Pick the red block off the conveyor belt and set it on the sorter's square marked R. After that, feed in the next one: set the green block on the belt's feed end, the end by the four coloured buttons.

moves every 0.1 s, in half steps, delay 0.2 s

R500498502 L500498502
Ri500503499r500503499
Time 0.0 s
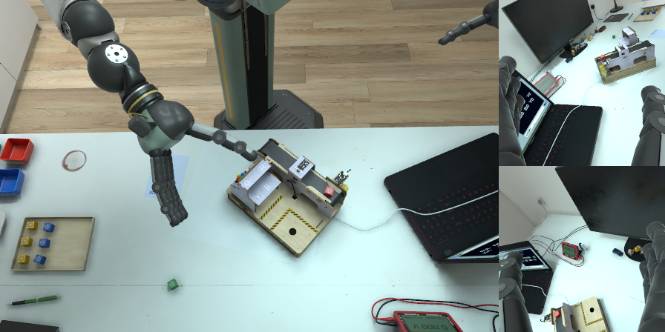C564 R481634308563535431423536447126t500425645i523574647m500574647r477574647e392623420 L620670406431518430442543569126t500576645i523426647m500426647r477426647e639675524

Ri500511495r500511495
R498498504i500517491r500517491
Ri500521487r500521487
Ri500516489r500516489
Ri500511492r500511492
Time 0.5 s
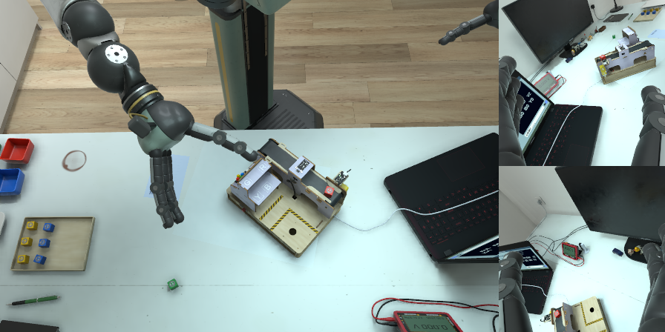C564 R481634308563535431423536447126t500425645i523586641m500574647r477586641e392622420 L620670405431518430442543569126t500576645i523426647m500426647r477426647e640675524

Ri500507495r500507495
Ri500505496r500505496
hold
R500494502 L498496504
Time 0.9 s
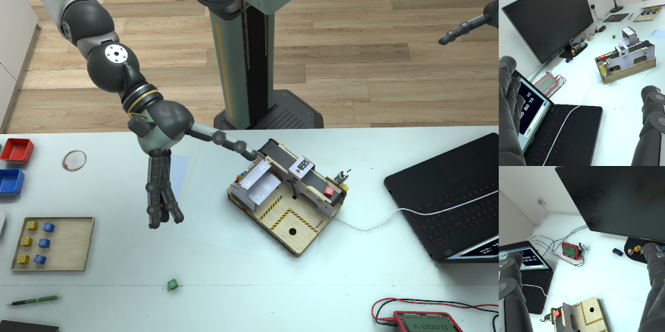C564 R481634308563535431423536447126t500424645i523602629m500574647r477602629e392622420 L620670405431518430442543569126t500576645i523426647m500426647r477426647e640675524

R500486502i500502498r500502498e500488498 L498488504e500490500
R500476504e500476498 L498476502e500476498
R498466504e500466498 L500466502e500464498
R498456504e500460498 L500458502e500458498
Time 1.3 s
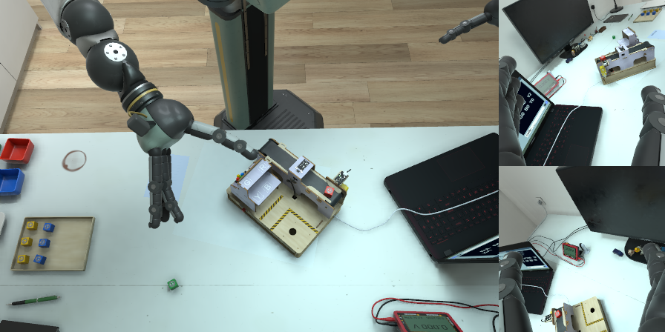C564 R481632308563535431423536447126t500424645i523600631m500574647r477600631e392620420 L620668405431518430442543569126t500576645i523426647m500426647r477426647e640673524

R498448502e502454498 L498448504e502456498
R500444502e502454496 L498446504e502456498
R500452504e502458496 L500452502e502458498
R500460504e500462498 L500460502e500460498
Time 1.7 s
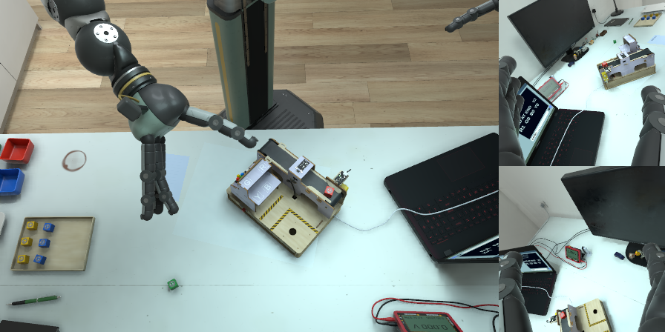C564 R481621308563535431423536447126t500424645i523601631m500574647r477601631e392611420 L620657406431518430442543569126t500576645i523426647m500426647r477426647e640663524

R498462502e500460498 L500462502e500460498
R498458502e500458498 L498458502e500458498
R498456504e500458498 L498456504e500458498
R500454504e500456498 L498454504e500456498
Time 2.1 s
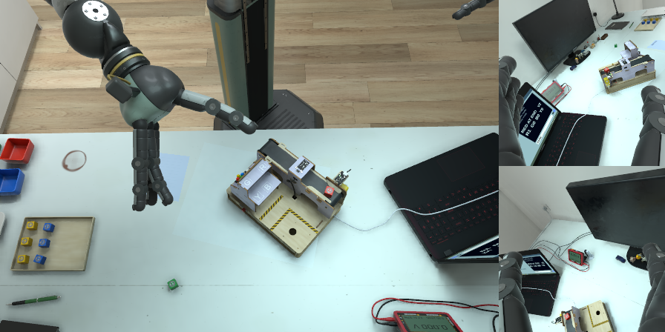C564 R481614308563535431423536447126t500424645i523601631m500574647r477601631e392604420 L621650405431518430442543569126t500576645i523426647m500426647r477426647e640657524

R500454504e500454498 L500454502e500456498
R500456502e502456498 L500456502e500456498
R500456502e500458498 L500458504e500458500
R500456502e500460498 L498458504e500458500
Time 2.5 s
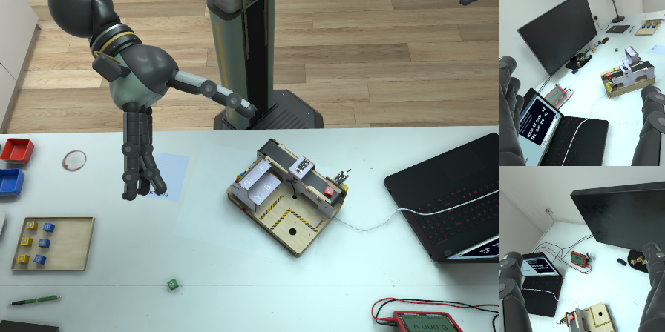C564 R481603308563535431423536447126t500424645i523601631m500574647r477601631e392592420 L620639405431518430442543569126t500576645i523426647m500426647r477426647e640645524

R498460504e500460498 L498460502e500460498
R498458504e500460498 L498458502e500458498
R498456504e500458498 L500456504e500456498
R500454504e500456498 L500456504e500456500
